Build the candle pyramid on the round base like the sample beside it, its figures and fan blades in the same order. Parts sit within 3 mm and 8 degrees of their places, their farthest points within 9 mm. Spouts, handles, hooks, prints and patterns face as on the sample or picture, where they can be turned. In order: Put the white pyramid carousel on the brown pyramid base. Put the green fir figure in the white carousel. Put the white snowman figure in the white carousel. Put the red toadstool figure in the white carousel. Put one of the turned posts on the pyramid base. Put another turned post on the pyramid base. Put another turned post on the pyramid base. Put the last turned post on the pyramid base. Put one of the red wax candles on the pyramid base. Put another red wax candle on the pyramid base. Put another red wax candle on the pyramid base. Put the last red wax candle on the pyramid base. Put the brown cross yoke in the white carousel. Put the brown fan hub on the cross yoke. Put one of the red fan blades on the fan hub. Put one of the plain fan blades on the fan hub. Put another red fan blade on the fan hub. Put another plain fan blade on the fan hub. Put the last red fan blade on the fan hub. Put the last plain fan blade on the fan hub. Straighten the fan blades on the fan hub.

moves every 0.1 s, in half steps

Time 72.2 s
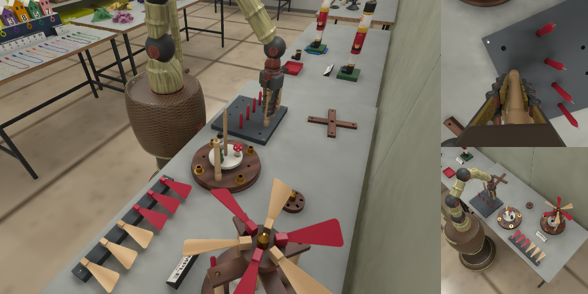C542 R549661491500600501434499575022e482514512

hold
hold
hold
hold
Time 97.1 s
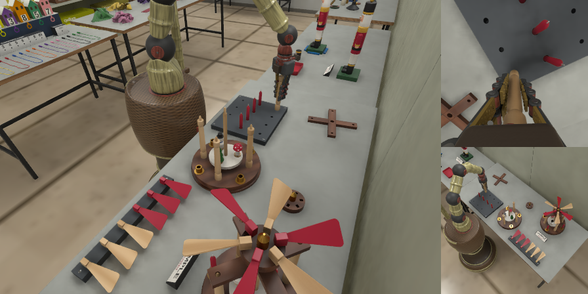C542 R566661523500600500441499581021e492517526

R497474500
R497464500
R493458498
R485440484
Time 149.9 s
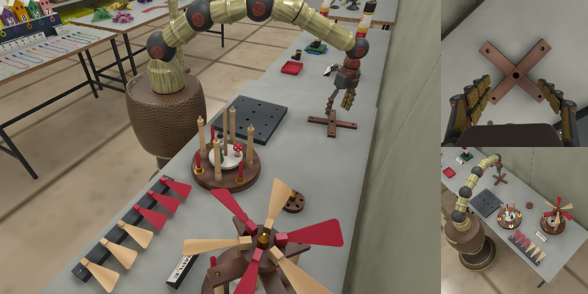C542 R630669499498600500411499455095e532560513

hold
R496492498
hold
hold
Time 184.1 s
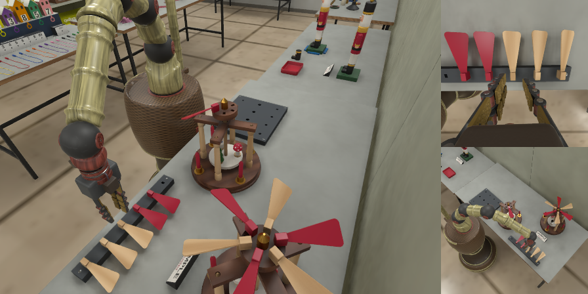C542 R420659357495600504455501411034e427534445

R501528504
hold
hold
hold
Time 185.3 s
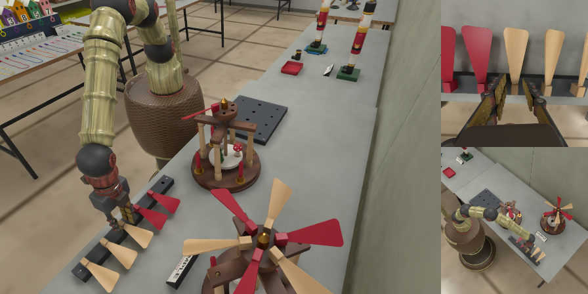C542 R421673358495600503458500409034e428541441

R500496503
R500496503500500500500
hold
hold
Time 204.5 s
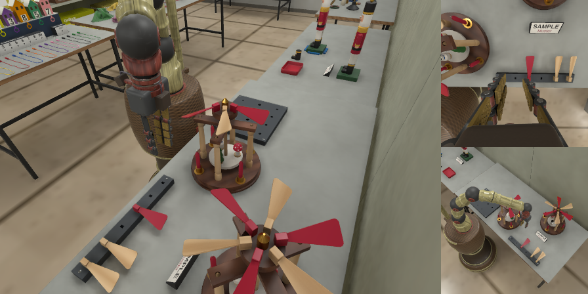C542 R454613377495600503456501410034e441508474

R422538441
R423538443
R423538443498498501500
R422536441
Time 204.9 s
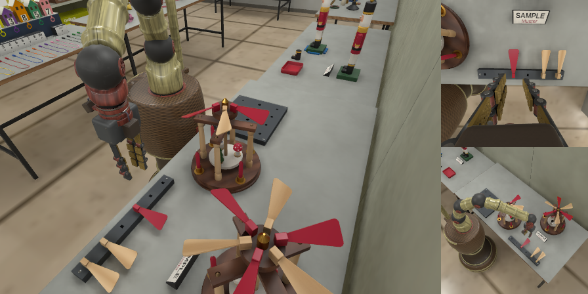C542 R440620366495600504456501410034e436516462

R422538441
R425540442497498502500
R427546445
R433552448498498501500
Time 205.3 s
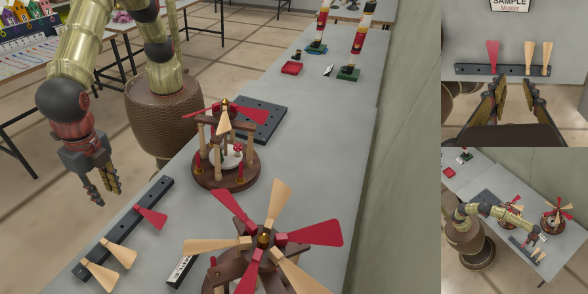C542 R423630352495600503457501410034e429526450

R440568455
R451580462
R465592474
R481594485498498501500
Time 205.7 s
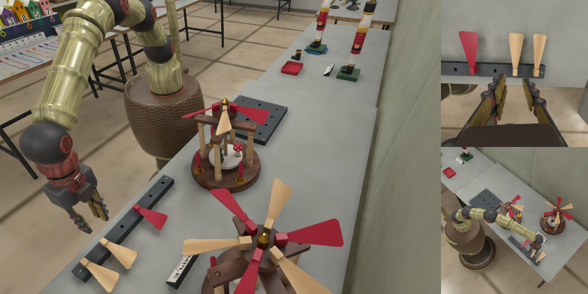C542 R412650343495600504458501409034e424539439

R491588494
R497574500
R500542503
hold
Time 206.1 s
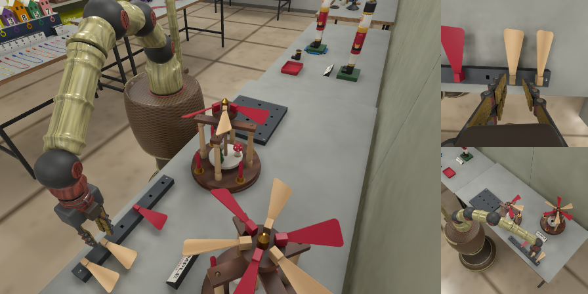C542 R411663342494600504459501409034e423547435

hold
hold
R505518506
R507540510498500501500
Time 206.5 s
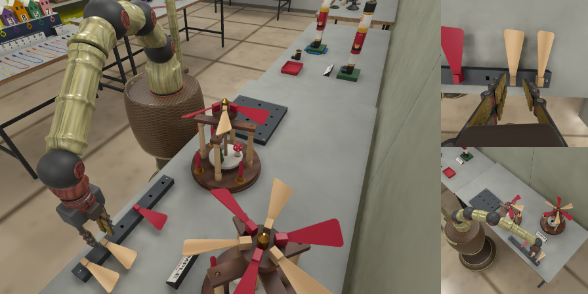C542 R412666343494600503459501409034e423547434

R506548511
R501538504
R500522503
hold
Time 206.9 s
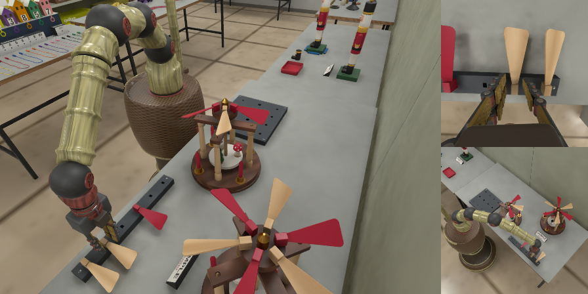C542 R412674343494600503459500409034e424551433

hold
R501494504500500500466
hold
hold
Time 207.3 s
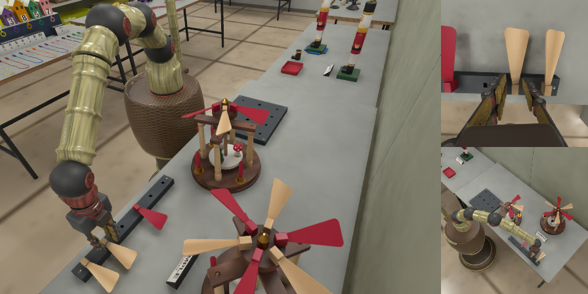C542 R413673343494600503459500409031e424551433

hold
hold
hold
hold
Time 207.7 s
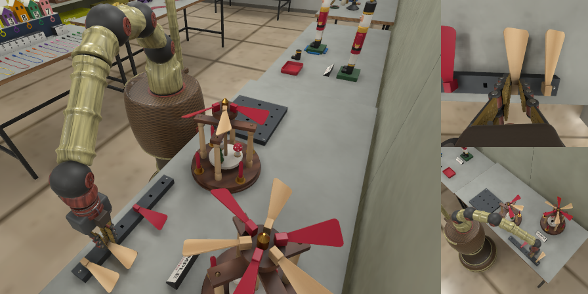C542 R413673343494600503459500409016e424551433

hold
hold
hold
hold
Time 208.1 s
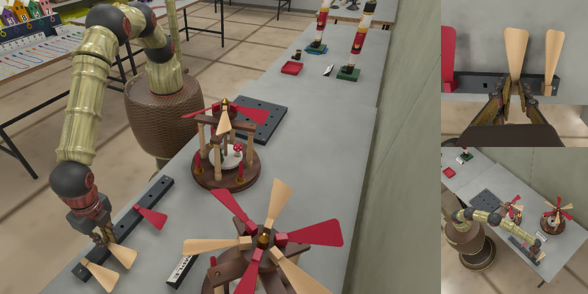C542 R413673343494600503459500409015e424551433

hold
R500484503
R500470503
R501460502
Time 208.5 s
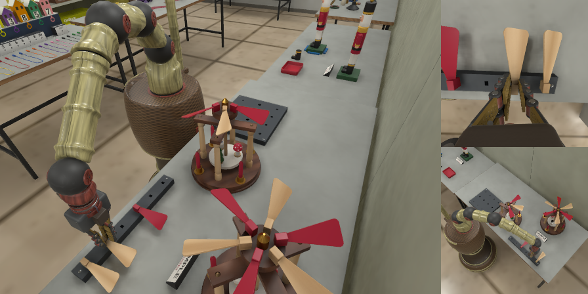C542 R413670343494600503459500409015e424550434

R501454502
R501432502500496500500
R500408503500492500500
R500390503499490498500
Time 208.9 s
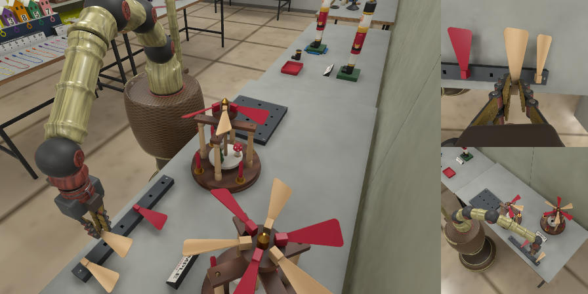C542 R413654343494600502462499407015e424543437

R498386504500490497500
R502386506502490499500
R507390510502490499500
R520396520500488500500
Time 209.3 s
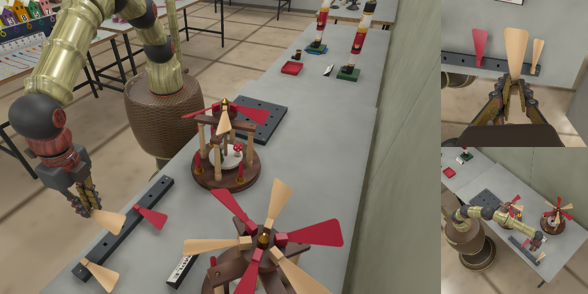C542 R414634344495600502469500405015e425532444

R533398533500486500500
R548412549500484500500
R561426559502482499500
R569444568502482499500
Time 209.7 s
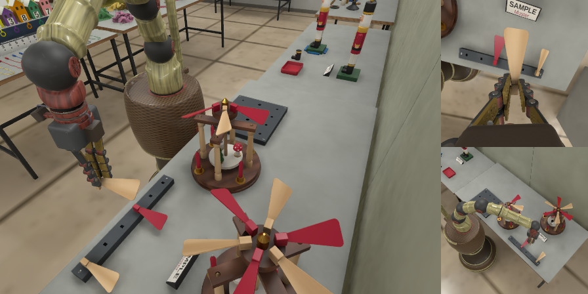C542 R425613355494600500482499402015e430520456

R574456570502484499500
R574464574502484499500
R574464574502484499500
R576464573502484499500
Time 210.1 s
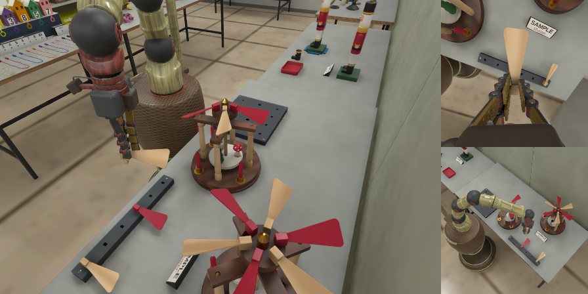C542 R442606371494600499494499400015e436509470

R576464573502484496500
R576464573502484496500
R576462573502482499500
R576462573502482499500
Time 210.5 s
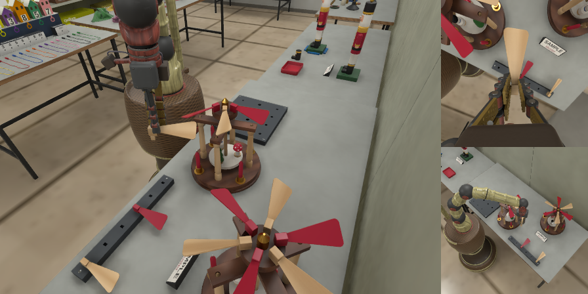C542 R456599384495600499505499400015e440502484

R577464574502484499500
R577464574502484499500
R576464573502484499500
R576464573502484496500
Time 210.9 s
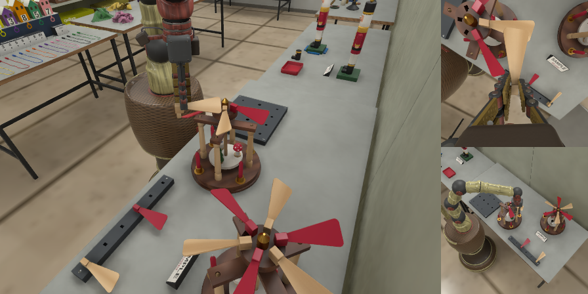C542 R473592400495600499518499402015e442498497

R576464573502484496500
R576462573502484499500
R577462574502484499500
R577466574502482499500
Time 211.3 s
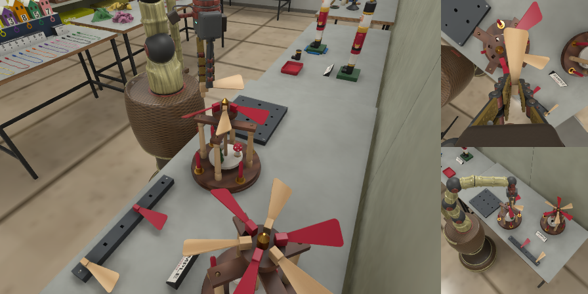C542 R492583417496600498531500405015e443495507

R576470573503482498500
R576490573502482496500
R574516570502480496500
R557552555502480499500
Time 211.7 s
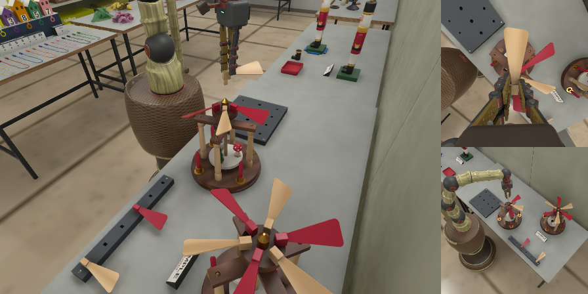C542 R507584432497600498545500411015e444494513

R538582534502482499500
R518590517502488496500
R504578505500492497500
R498544501
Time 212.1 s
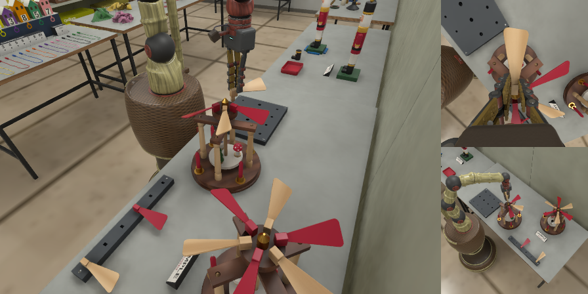C542 R511602435498600499552500415015e447496511

R498514501
hold
hold
hold
hold
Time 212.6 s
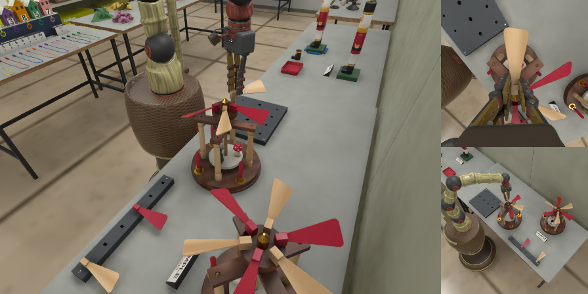C542 R511602435498600499552500415015e447497510

R497498500
R499498498
hold
hold
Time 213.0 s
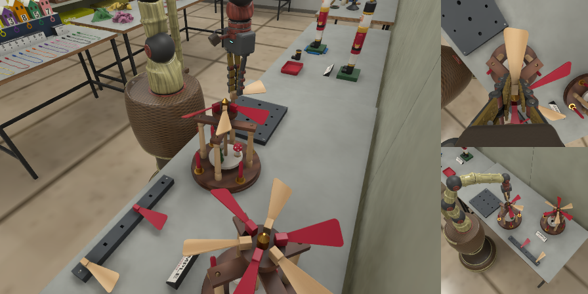C542 R511603435498600499552500415015e448497510

hold
R497502502499498498500
R498508504498496497500
R498512504
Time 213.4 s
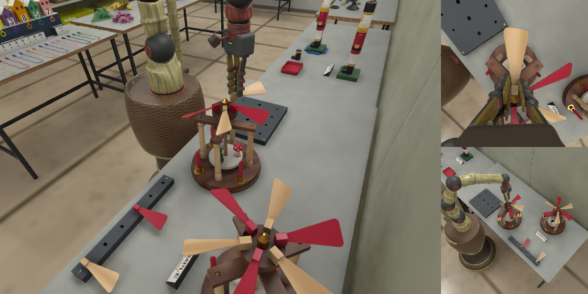C542 R511604435499600498553498415015e447497510

R498512504
R498512501498500501500
R500514500497500502500
R500520503498502504500
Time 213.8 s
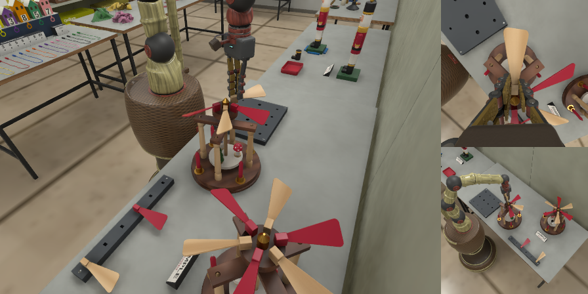C542 R511606435498600496554498416015e448497510

R498522501498502504500
R496522501501502502500
R496520501
R496516501
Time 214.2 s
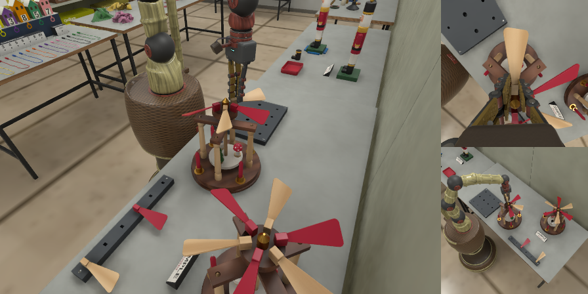C542 R512609435496600496552498415015e449498509

hold
hold
R496506501
R496498501500500497510
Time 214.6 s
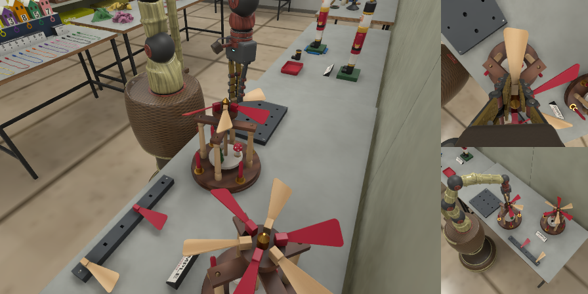C542 R512609435496600496552499415015e450498508

R497496500499500498508
hold
R497496502
R497492502
